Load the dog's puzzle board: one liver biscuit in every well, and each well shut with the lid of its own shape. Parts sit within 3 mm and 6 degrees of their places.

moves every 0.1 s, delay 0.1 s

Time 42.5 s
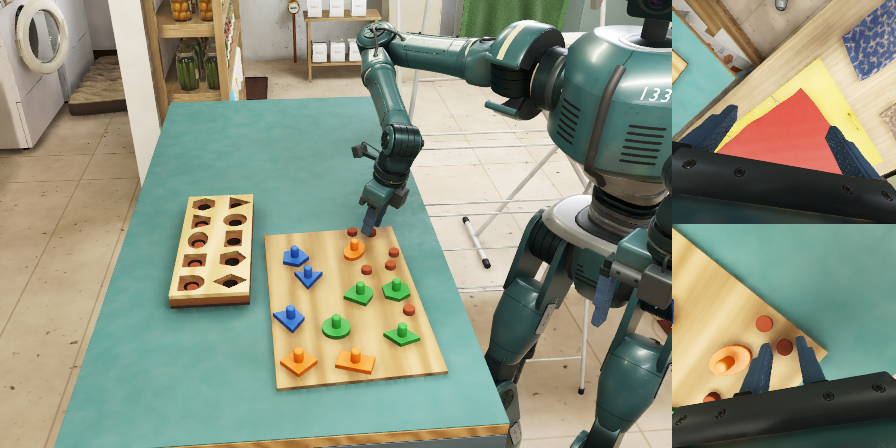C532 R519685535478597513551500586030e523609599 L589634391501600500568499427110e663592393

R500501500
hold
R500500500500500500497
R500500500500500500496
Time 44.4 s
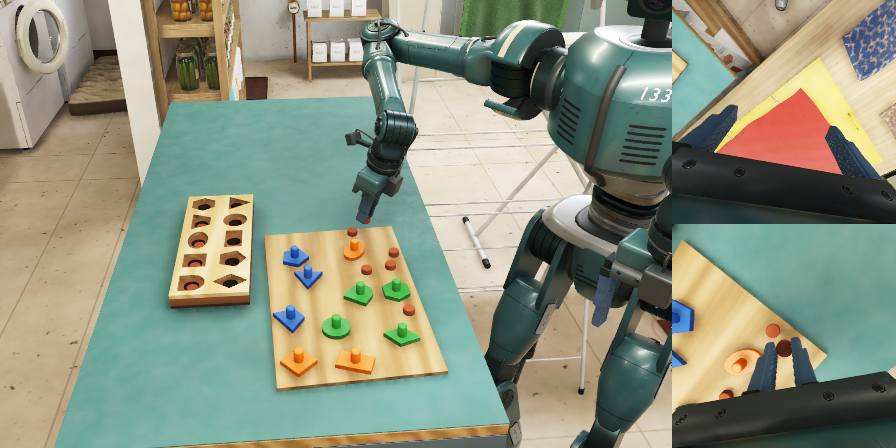C532 R514677536478597513551500586018e525607602 L589634391501600500568499427110e663592393

R445493512500502500500
R442498512500502500500
R442500512
R442500512500501500500
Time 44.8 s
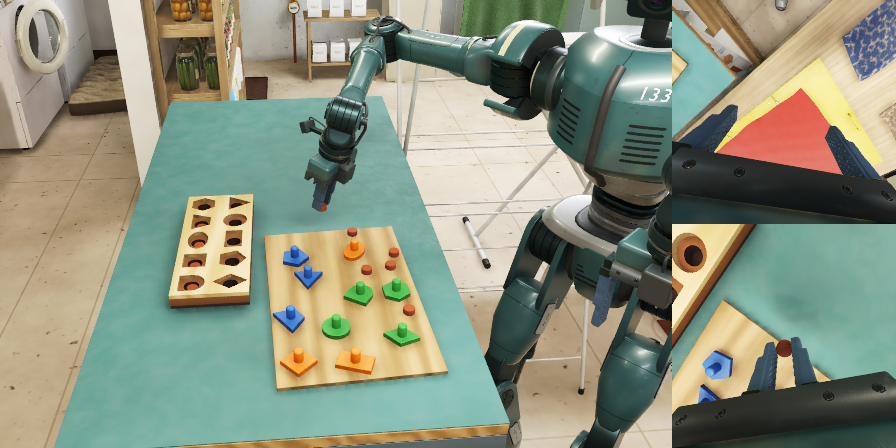C532 R490674541479597513553500585018e527606604 L589634391501600500568499427110e663592393

R442500513
R442500512500501501500
R442501512
R443501512501501501500e483500475
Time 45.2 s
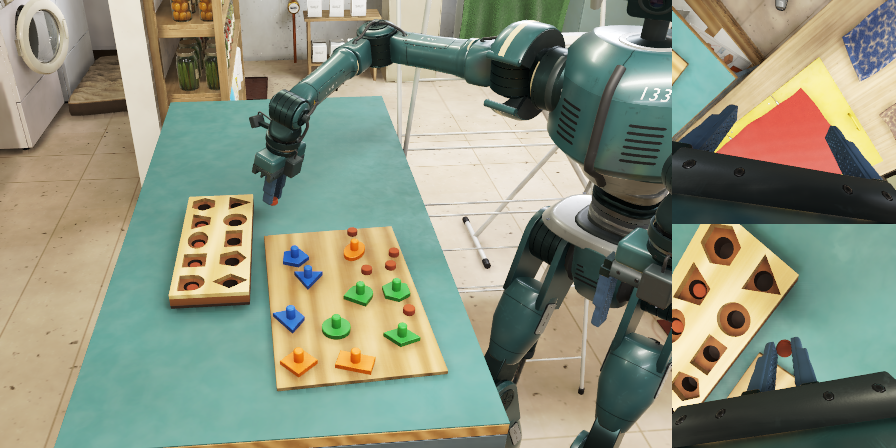C532 R464674547479597513554500584018e522607599 L589634391501600500568499427110e663592393

R443501512501502501500e482499469
R445500511
R452502509500501500500
R462504507
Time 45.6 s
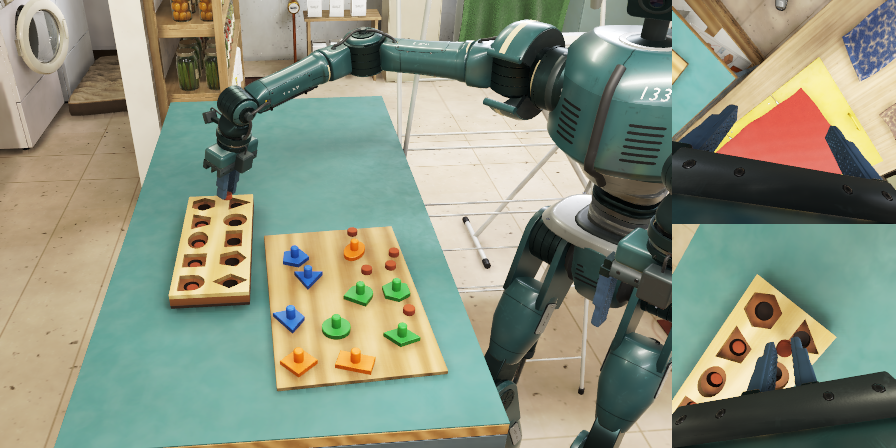C532 R439674553479597514556500583018e515607586 L589634391501600500568499427110e663592393

R471505505
R483507503
R493508501
R498505500
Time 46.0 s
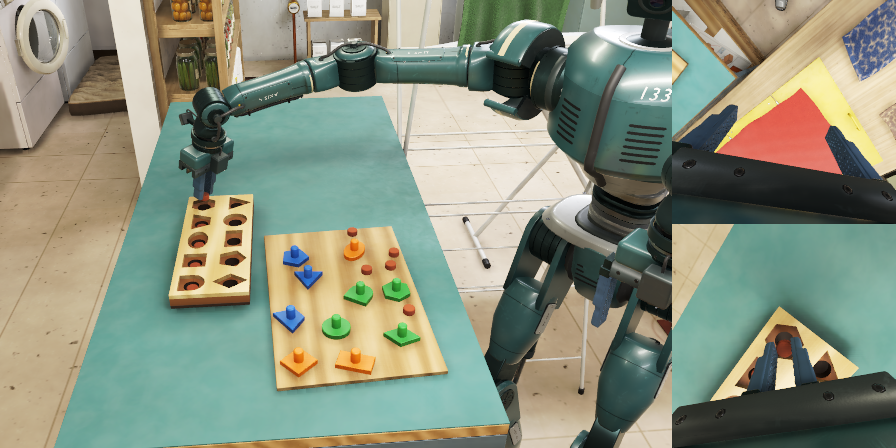C532 R428676555479597514557500582018e510610572 L589634391501600500568499427110e663592393

hold
hold
R500505500
R499510501
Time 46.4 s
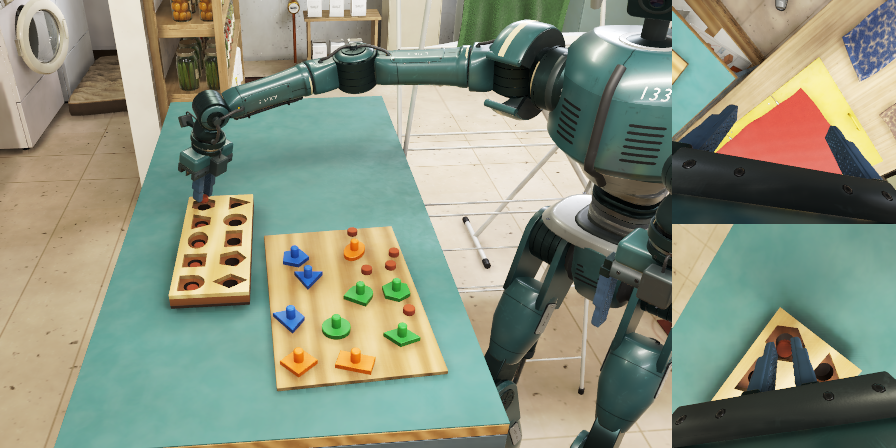C532 R428677555479597515557500582018e510611571 L589634391501600500568499427110e663592393

R499511500
R500509500
R500506500
R500504500500501500510
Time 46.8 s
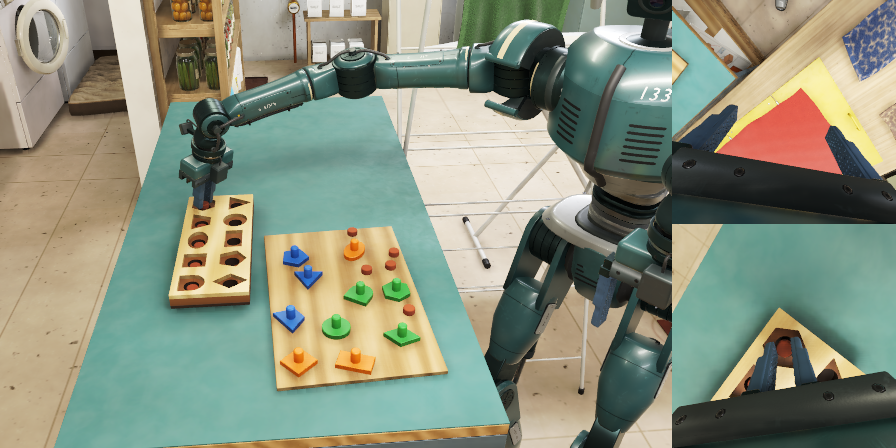C532 R428681555479597515557500582018e510613569 L589634391501600500568499427110e663592393

R500503500500501500504
hold
hold
hold
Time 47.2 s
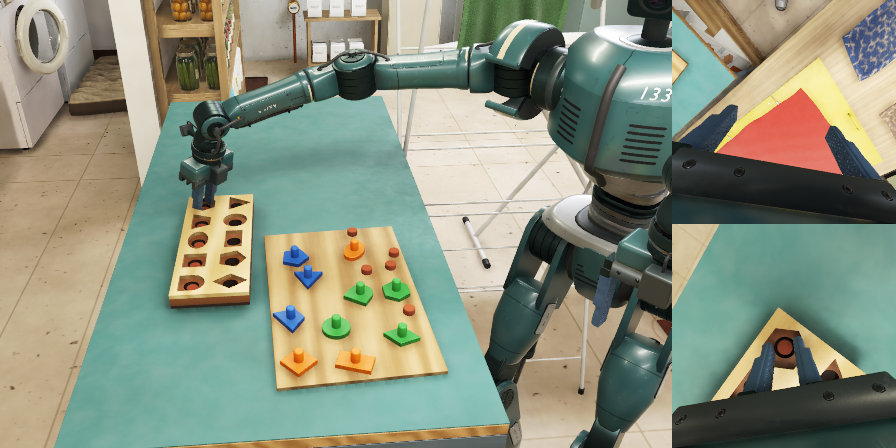C532 R428682555479597515557500582024e510613569 L589634391501600500568499427110e663592393

hold
hold
hold
R500491500500500500497
R501482498500500500507
